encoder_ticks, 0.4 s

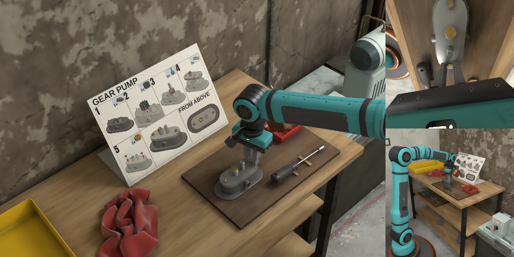R joints 3 4 102 0 74 92, 686 -37 78, -1 0 -100, 100 -9 -1, 16. Camera 241 895 1190, 42 -60 -69, -85 -52 -7
2087,2091,3208,2048,2894,3091,16

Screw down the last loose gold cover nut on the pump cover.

2088,2091,3208,2050,2894,2381,16
